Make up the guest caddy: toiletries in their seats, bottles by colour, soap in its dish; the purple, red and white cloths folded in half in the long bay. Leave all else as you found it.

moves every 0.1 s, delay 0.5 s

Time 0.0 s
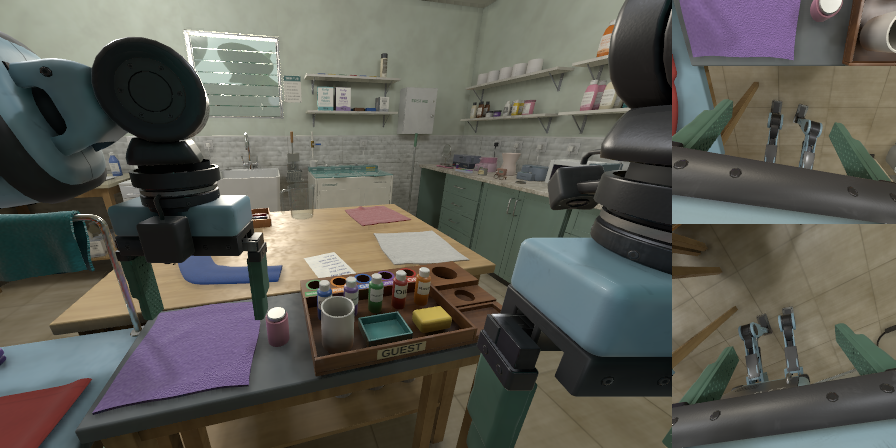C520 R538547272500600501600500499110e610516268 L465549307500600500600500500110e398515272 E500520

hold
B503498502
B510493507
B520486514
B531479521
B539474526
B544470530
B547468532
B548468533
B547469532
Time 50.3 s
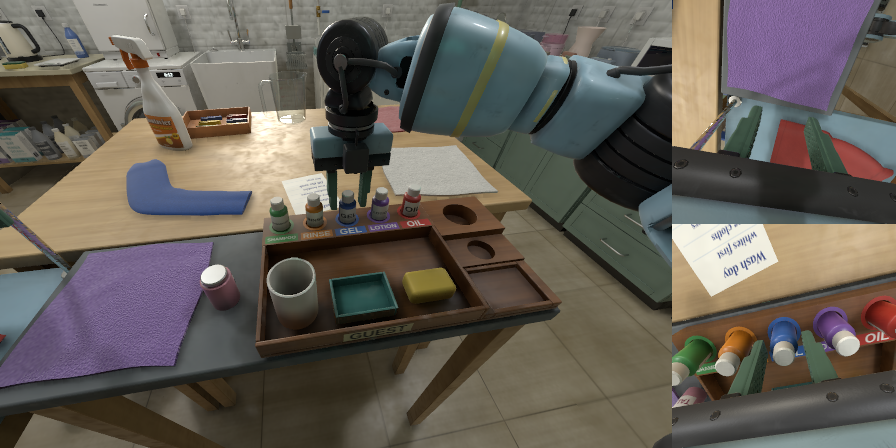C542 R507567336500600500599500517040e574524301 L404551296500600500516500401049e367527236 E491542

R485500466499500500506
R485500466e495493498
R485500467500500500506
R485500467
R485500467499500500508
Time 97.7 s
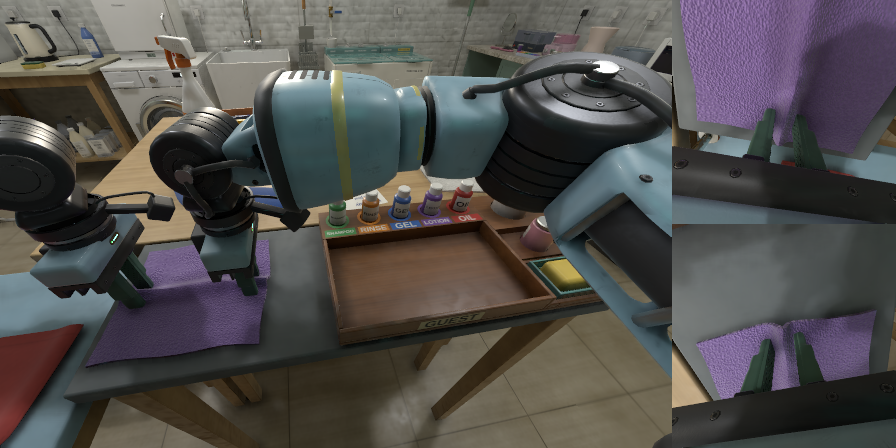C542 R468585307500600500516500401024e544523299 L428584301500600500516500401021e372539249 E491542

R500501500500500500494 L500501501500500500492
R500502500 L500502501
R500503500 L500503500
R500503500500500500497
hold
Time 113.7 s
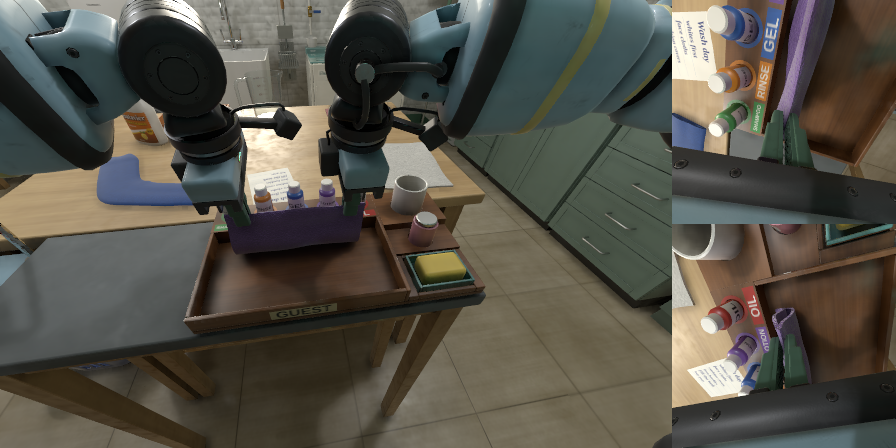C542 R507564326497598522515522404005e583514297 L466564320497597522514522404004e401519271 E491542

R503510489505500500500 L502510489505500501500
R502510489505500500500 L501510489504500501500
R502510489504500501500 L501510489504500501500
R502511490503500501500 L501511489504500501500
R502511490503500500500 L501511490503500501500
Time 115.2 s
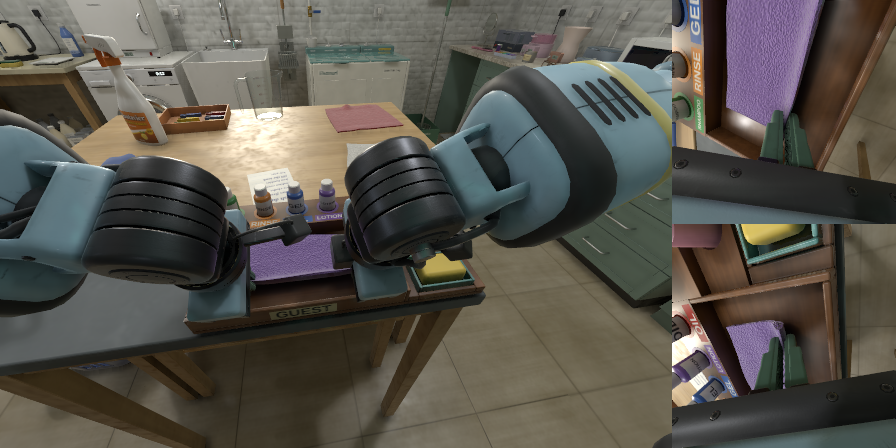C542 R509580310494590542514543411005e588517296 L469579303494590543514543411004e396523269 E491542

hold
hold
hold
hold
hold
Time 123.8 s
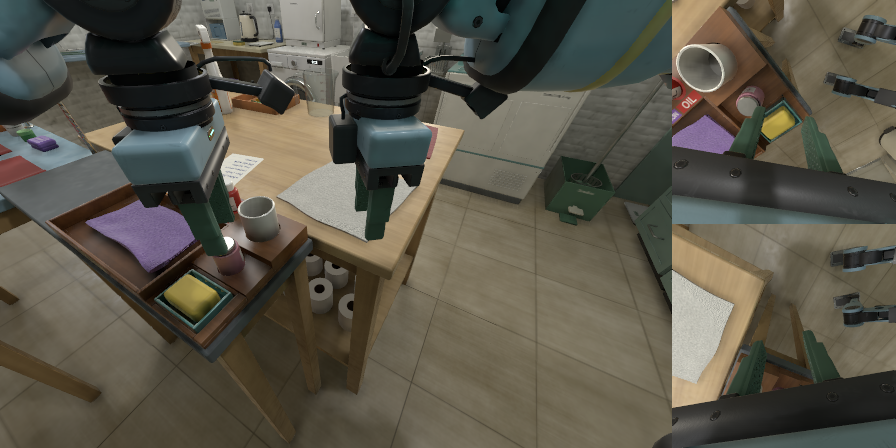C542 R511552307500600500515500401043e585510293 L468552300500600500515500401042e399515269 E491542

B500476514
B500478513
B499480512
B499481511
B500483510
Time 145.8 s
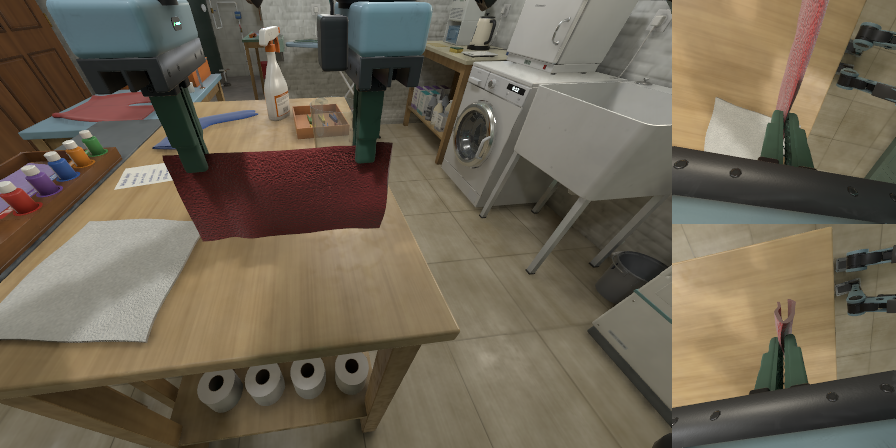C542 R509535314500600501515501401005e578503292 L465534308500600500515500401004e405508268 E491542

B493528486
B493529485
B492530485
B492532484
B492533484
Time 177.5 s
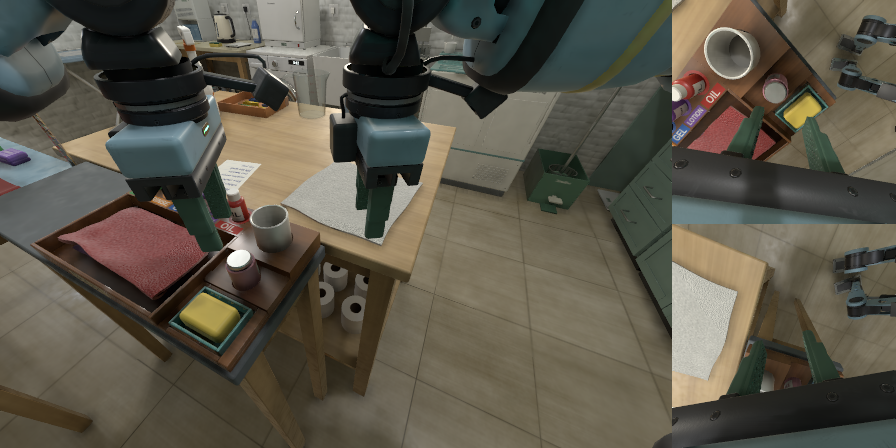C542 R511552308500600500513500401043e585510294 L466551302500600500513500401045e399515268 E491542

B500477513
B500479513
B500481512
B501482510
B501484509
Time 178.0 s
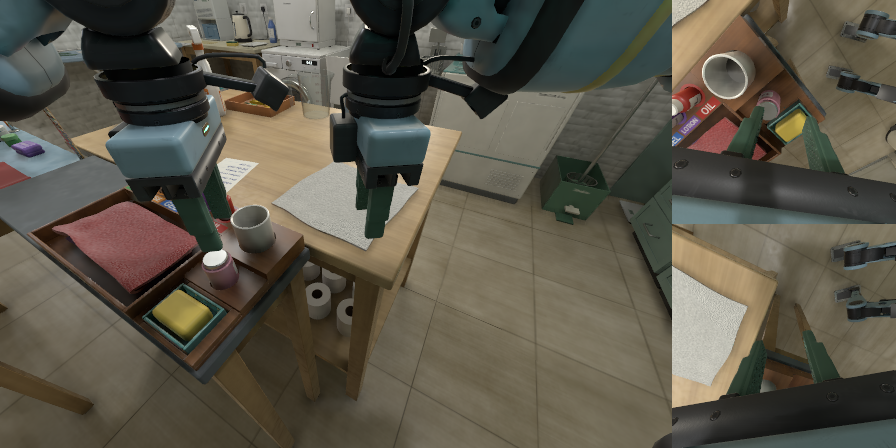C542 R511552308500600500513500401043e585510294 L466551302500600500513500401045e399515268 E491542

B500486508
B500488507
B500490506
B500491505
B500493504
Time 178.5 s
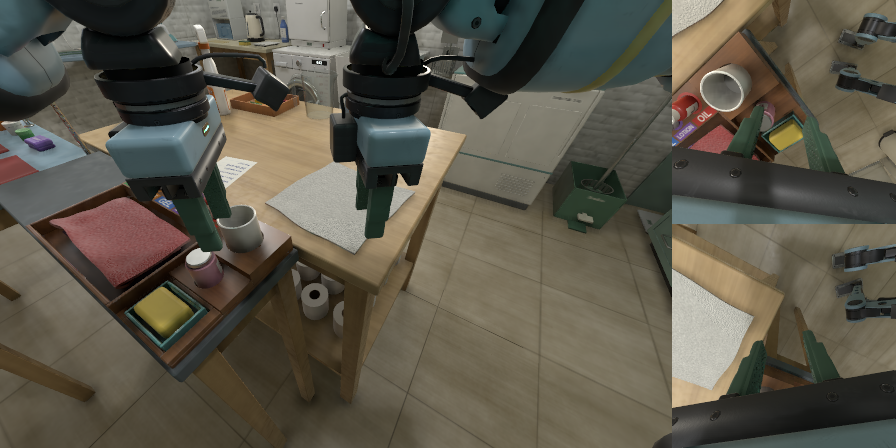C542 R511552308500600500513500401043e586510294 L466551302500600500513500401045e400515268 E491542

B500496503
hold
B500499500
B501497501
B501495504
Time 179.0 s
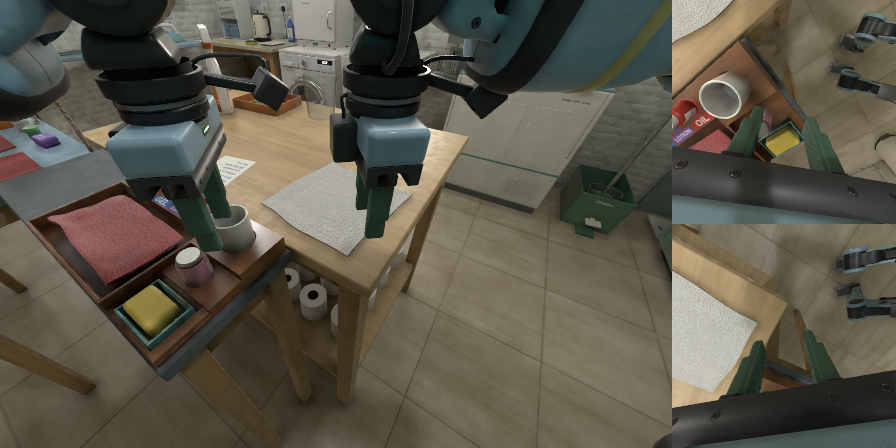C542 R511552308500600500513500401043e586510294 L466551302500600500513500401045e399515268 E491542

B502492506
B503490508
B504487510
B504484513
B505482515
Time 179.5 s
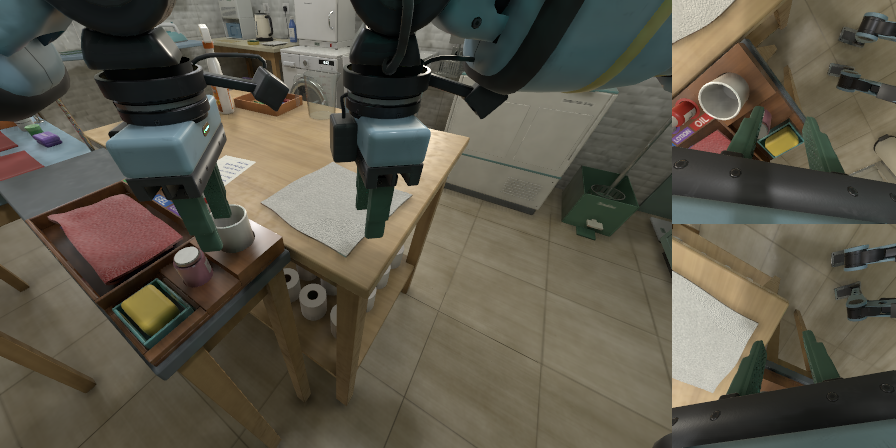C542 R511552308500600500513500401043e586510294 L466551302500600500513500401045e400515268 E491542

B505480516
B506478518
B507475520
B508473521
B508471522
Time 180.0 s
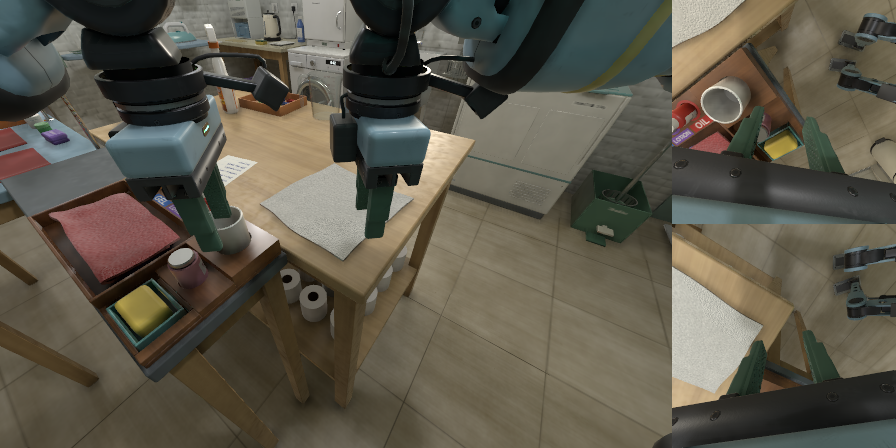C542 R511552308500600500513500401043e586510294 L466551302500600500513500401045e400515268 E491542

B509470524
B509468526
B510466527
B510465528
B510464529
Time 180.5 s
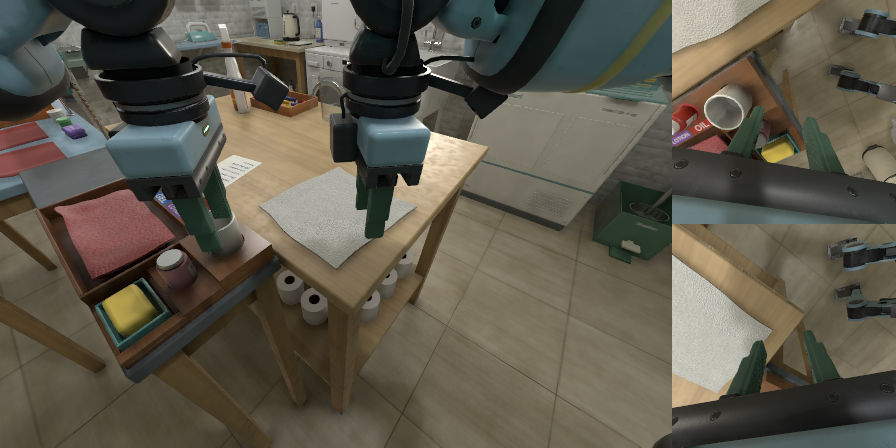C542 R511552308500600500513500401043e586510294 L466551302500600500513500401045e400515268 E491542

B511463530
B511462531
B511461531
B511461531
B512461531
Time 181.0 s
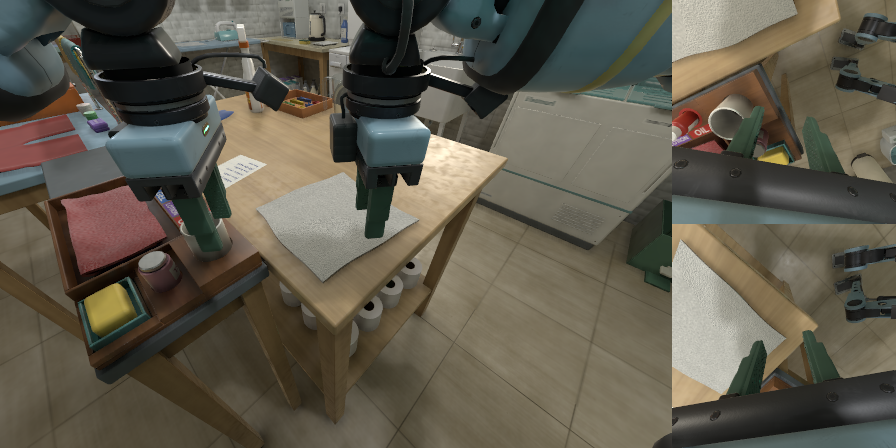C542 R511552308500600500513500401043e586510294 L466551302500600500513500401045e399515268 E491542

B512461532
B512461532
B511461532
B511461531
B511461530
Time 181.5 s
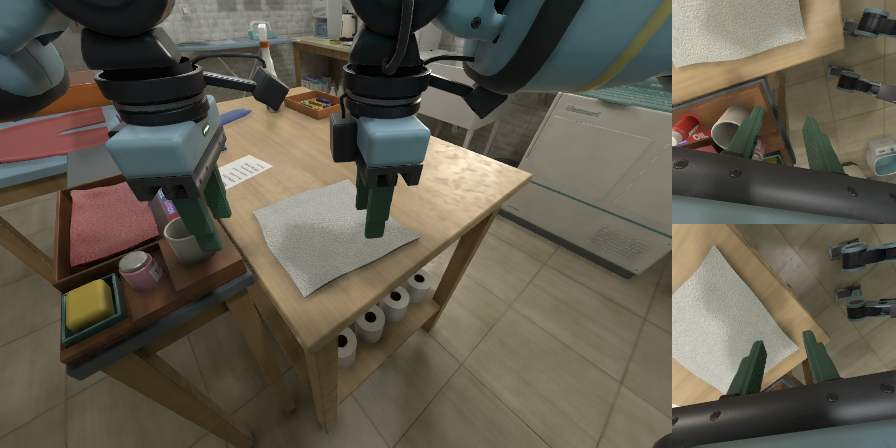C542 R511552308500600500513500401043e585510294 L466551302500600500513500401045e399515268 E491542

B511462530
B511463530
B510465529
B509466527
B509468526
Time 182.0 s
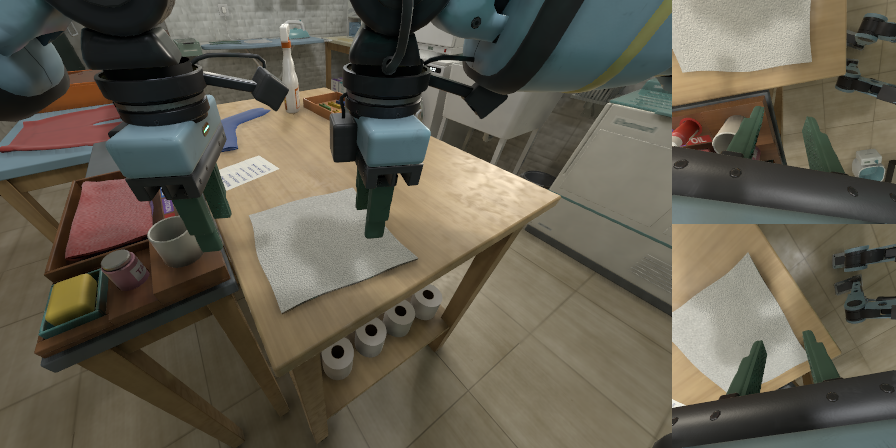C542 R511552308500600500513500401043e586510294 L466551302500600500513500401045e399515268 E491542

B509469525
B509471523
B508472522
B507474521
B506476519
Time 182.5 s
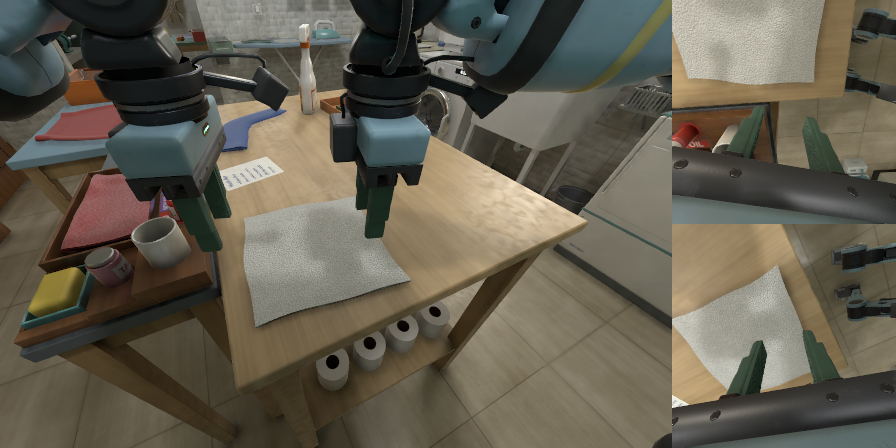C542 R511552308500600500513500401043e586510294 L466551302500600500513500401045e399515268 E491542

B506479516
B505482515
B505484513
B504486511
B503489509
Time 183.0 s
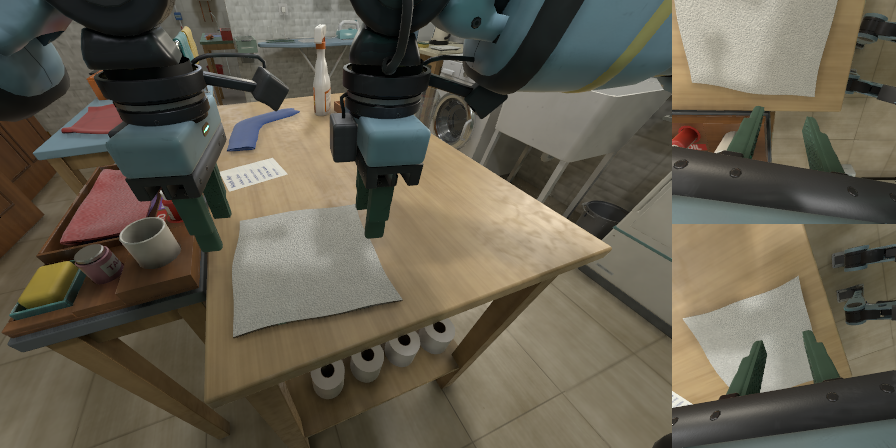C542 R511552308500600500513500401043e586510294 L466551302500600500513500401045e399515268 E491542

B502491507
B501494505
B501497503
hold
hold
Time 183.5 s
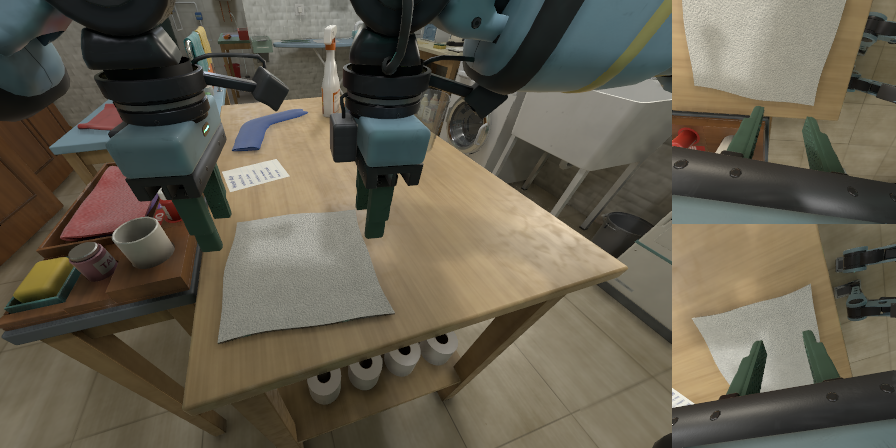C542 R511552308500600500513500401043e586510294 L466551302500600500513500401045e399515268 E491542

hold
hold
R500503502 L499503502
R499507506 L498507505
R497512510 L497512508
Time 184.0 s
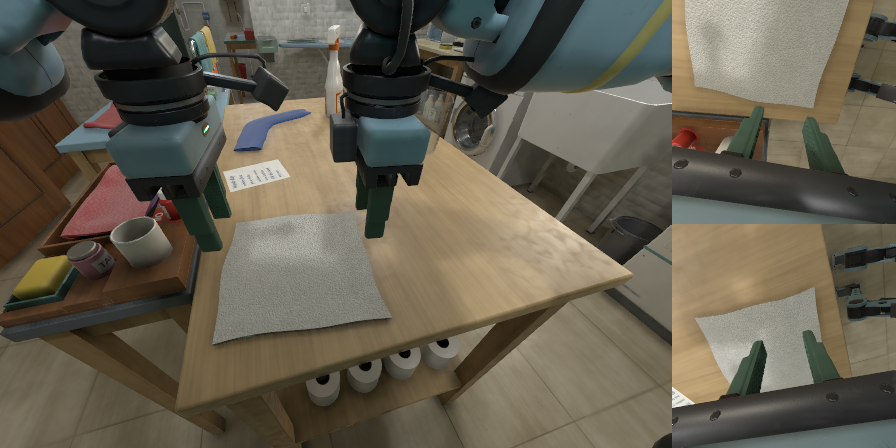C542 R511552308500600500513500401043e586510294 L466551302500600500513500401045e399515268 E491542

R496515512500499500500 L496515511500499500500
R496518514 L495518513
R496519516500499500500 L494520514500499500500
R496520517500499500500 L494521515
R496521516 L495521514501499500500
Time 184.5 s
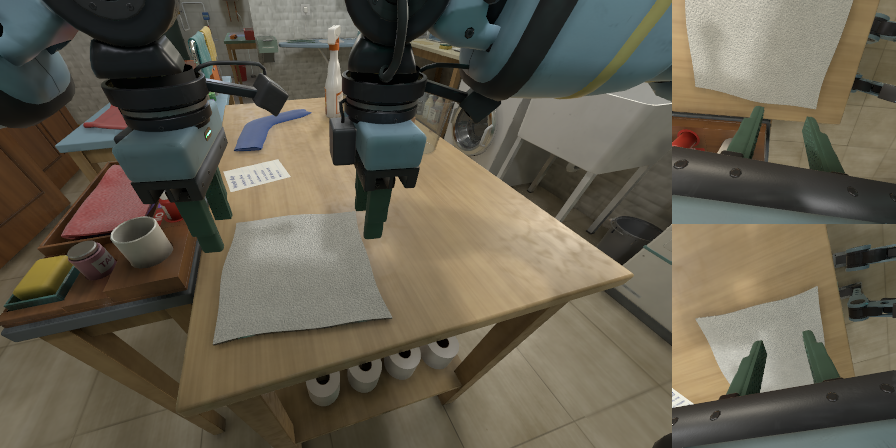C542 R511554309500600500513500401043e585511294 L466553303500600500513500401045e399516269 E491542

R497522513500499500500 L496522511
R498522510 L496524509500499500500e499509502
R498524506 L498525506
R499524503 L499525503
R500523501e501508502 L500524500
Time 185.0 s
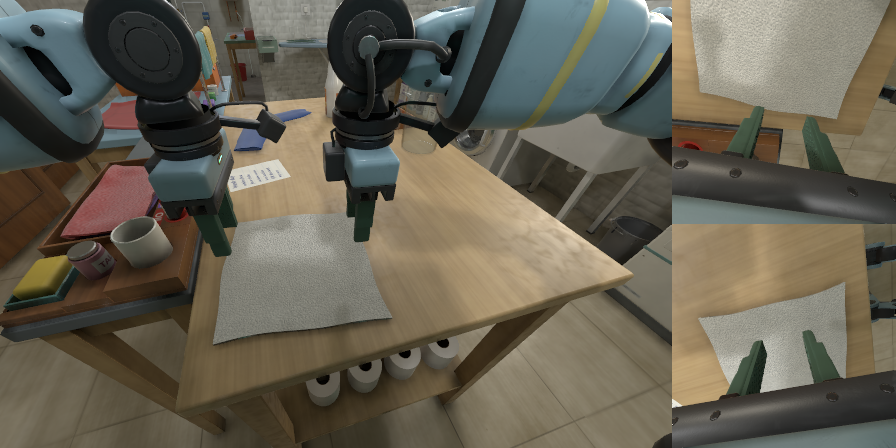C542 R509564317500600500515500401043e583517297 L463564310500600500515500401045e399522270 E491542

R500521500 L499522499
R500516500 L500516500
R500511500 L500511500
R500505500 L500505500
hold
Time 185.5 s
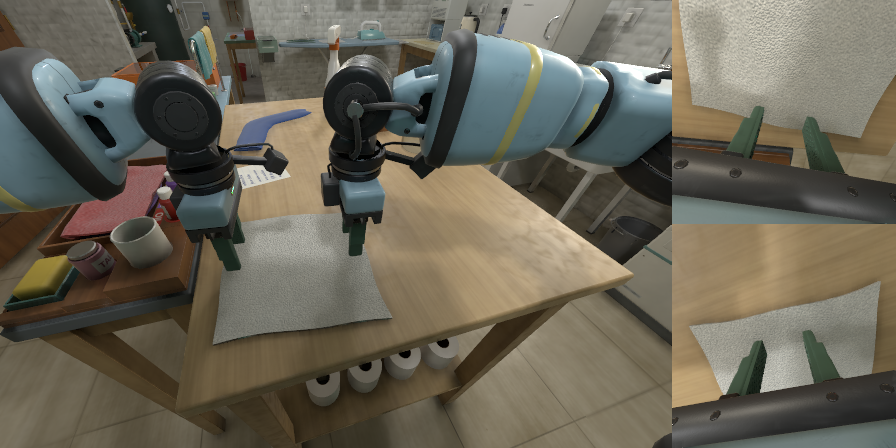C542 R508577321500600500516500401043e581523300 L462577314500600500516500401045e398528272 E491542

hold
R500500500
R500501500 L500501500
R500503500 L500502500
R500504500 L500504500
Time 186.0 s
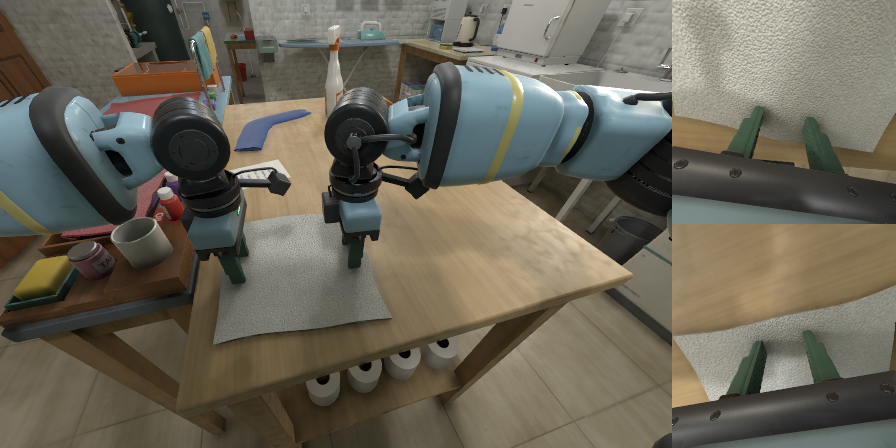C542 R508584322500600500516500401043e581527301 L462584314500600500516500401045e397533272 E491542

R500503500 L500504500500500500497
R500503500 L500504500500500500496
R500504500500500500497 L500504500500500500496
hold
R500503500500500500497 L500504500500500500497
hold
R500504501500500500496 L500503500499500500497
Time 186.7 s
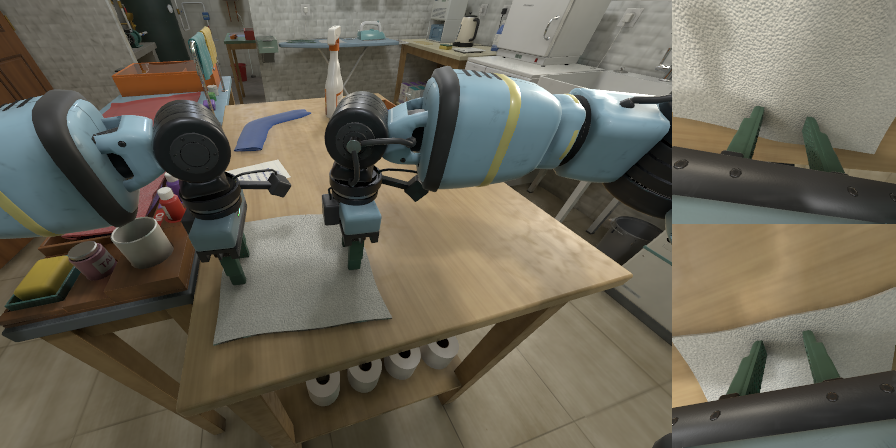C542 R508585322500600500516500401043e581527301 L462584314500600500516500401043e397533272 E491542

hold
R501503501500500500497 L500504500500500500497
hold
R500503501500500500497 L500503500499500500497
hold
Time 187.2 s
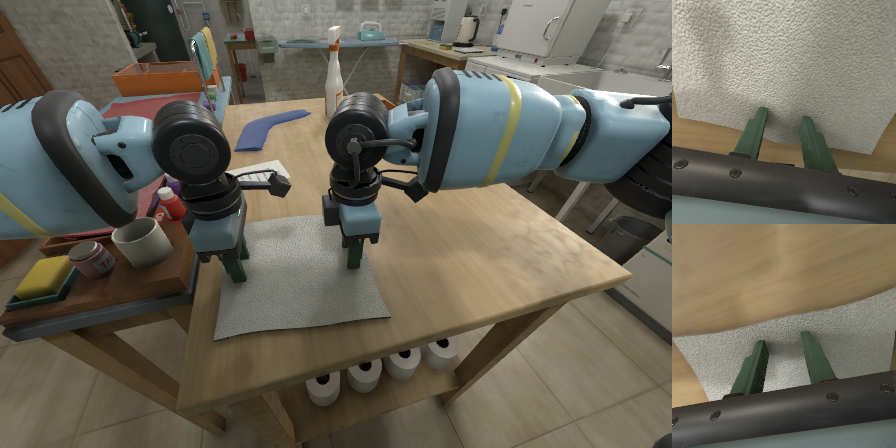C542 R508585322500600500516500401038e581527301 L462584314500600501516501401037e397533272 E491542

R500504500500500500497 L500504500500500500497
hold
R501503500500500500497 L500504500500500500496
hold
R500504501500500499497 L500503500
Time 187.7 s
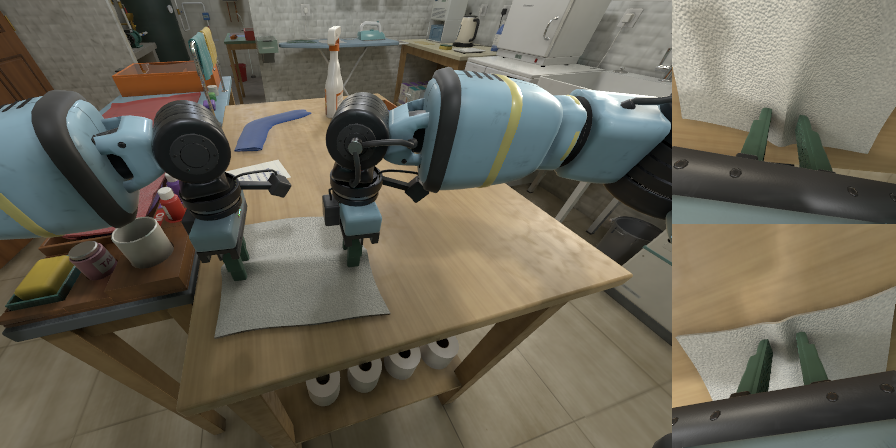C542 R508585322500600500516500401029e582528301 L462584314500600500516500401028e397533272 E491542

hold
R500503501500500500497 L500504500499500500495
hold
R500504501500500500497 L500503500500501500497
hold
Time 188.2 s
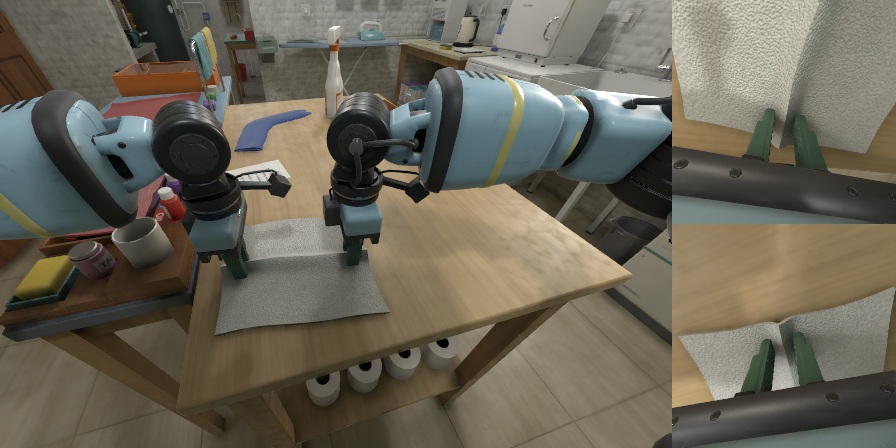C542 R508585321499600500516501401023e582528301 L462584314500600501516501401022e397533272 E491542

R500503501500500500496 L499504500500500500497
hold
L500504501499500500497
hold
R501504501500500500497 L500503500499500500497
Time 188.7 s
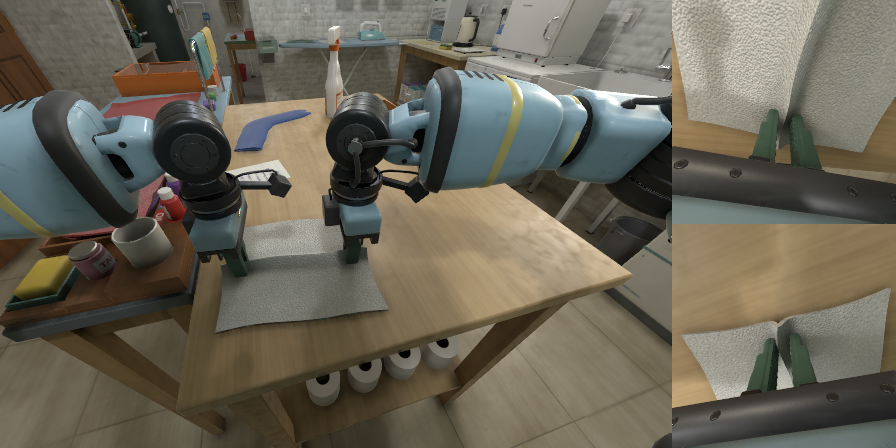C542 R508585322500600500516500401015e582528301 L462584314500600501516501401014e397533272 E491542

R500504501500500500504 L500504500500500500500
hold
hold
R500503501500500499490
L499503500499500500490
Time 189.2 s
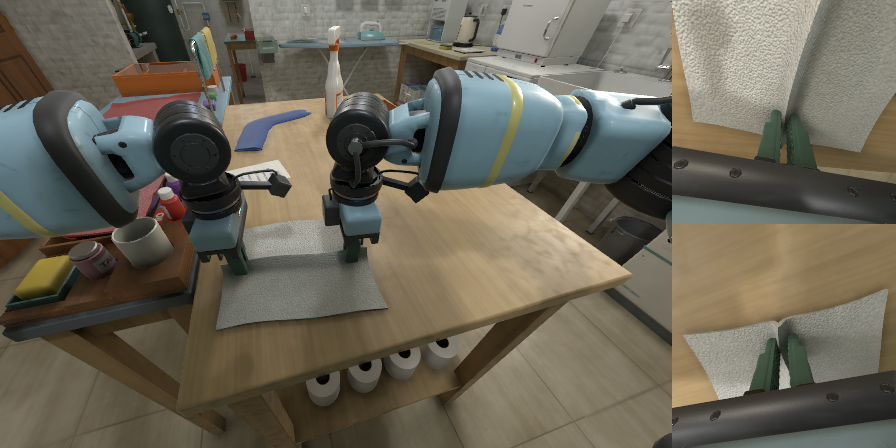C542 R508585322500600500516500401012e582528301 L462584314500600500516500401008e397533272 E491542

hold
R501504501 L500504501
hold
R501503501
hold
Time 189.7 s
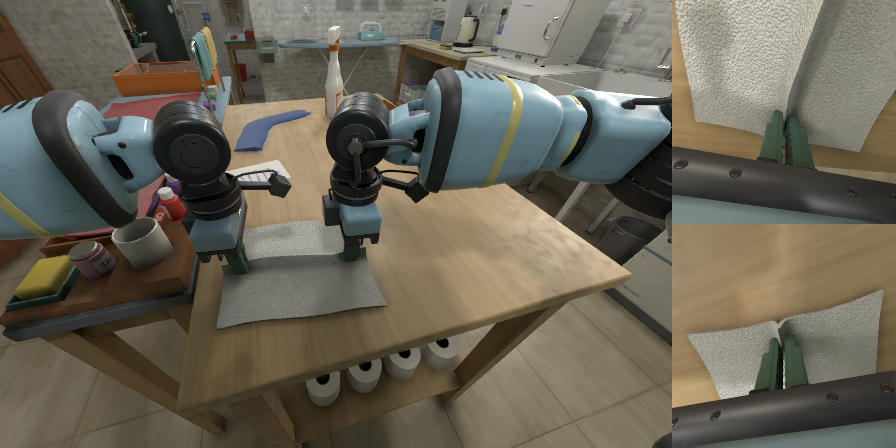C542 R508585322500600500516500401005e582528301 L462584314500600501516501401005e397533272 E491542

hold
R500500501 L499500500
R500496501 L500497500
R500490501 L500490501
R500484500 L500483501
R500480499 L500480500
R500479500 L500480499
R500479501 L500479500
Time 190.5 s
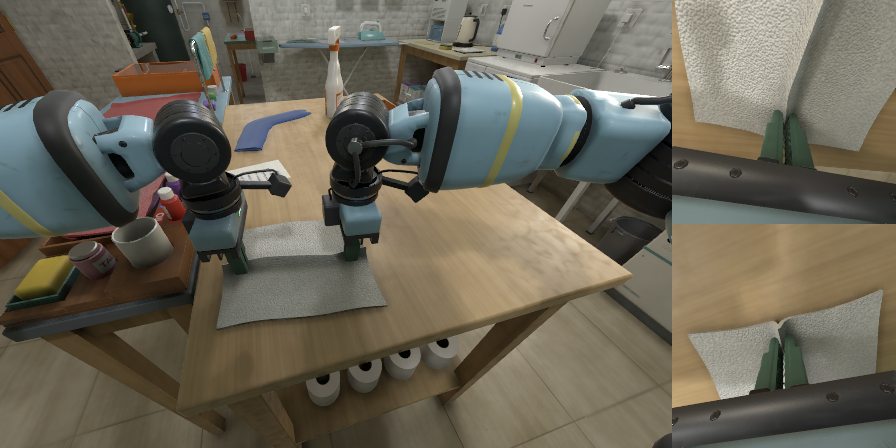C542 R508585322500600500516500401005e582527301 L462584314500600500516500401004e397533272 E491542

R500480500499500500500 L500479500
R500479500 L500478500
R501479500 L500478500
R500479500 L501479500e504485498
R500479500 L501479501e504486498
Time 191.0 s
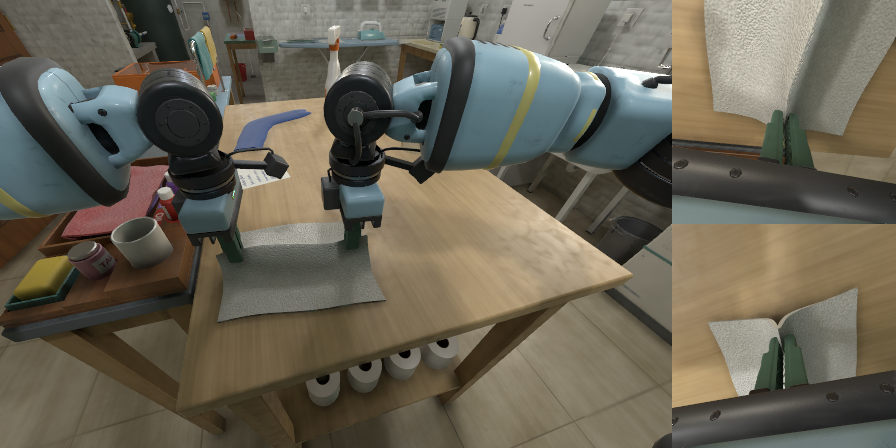C542 R508576321500600500516500401005e581524300 L462576314500600500516500401004e398530272 E491542

R500479500 L500479500
R500479500 L500479500
R500479499e498486495 L500479499
R501479499e499487495 L501479498
R502479497 L502479497
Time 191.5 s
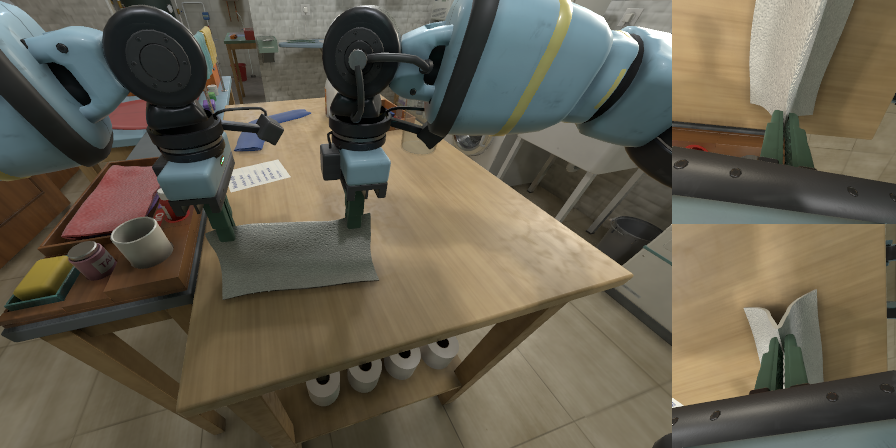C542 R508565321500600500516500401005e580519299 L462564314500600500515500401004e399523271 E491542

R503480496 L503479496
R503480495 L503480496
R503480495 L503479495
R503480495 L504480494
R504480494 L504480494
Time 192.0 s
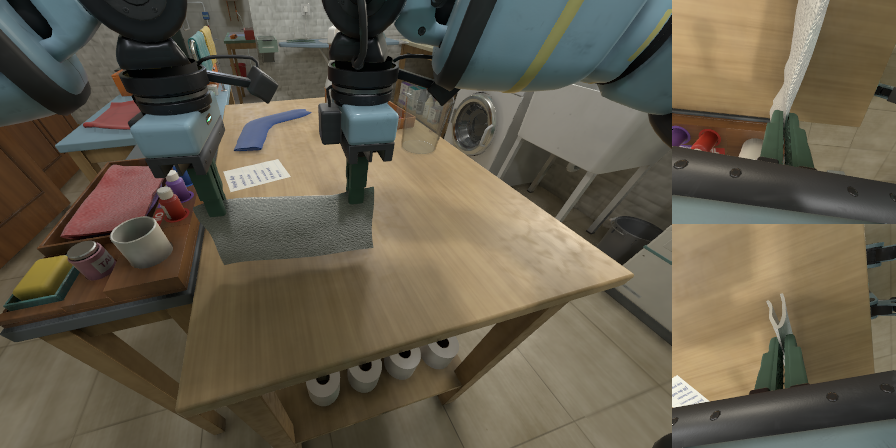C542 R508553321500600500516500401005e579513297 L462552314500600500516500401004e401518270 E491542

R504481494 L503481495e505487496
R503483495 L503483495
R502488497 L502487496
R501492498 L501492498
R501496499 L501496500
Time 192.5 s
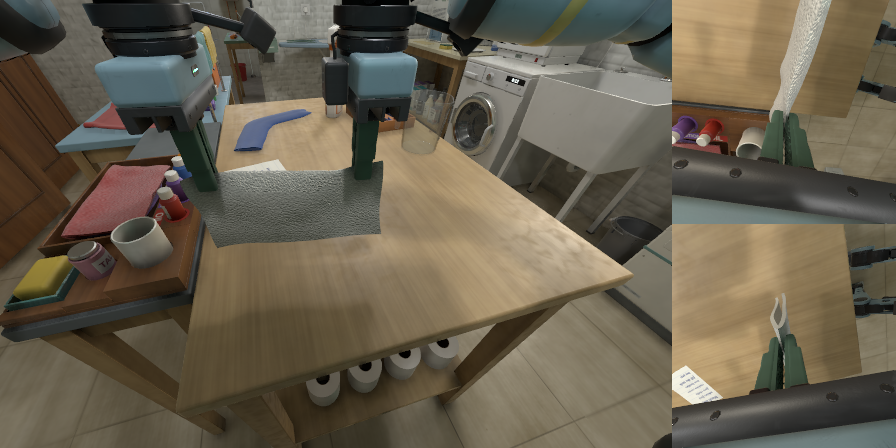C542 R510542319500600500516500401005e579508294 L464541311500600500515500401004e404512270 E491542

hold
hold
hold
hold
hold
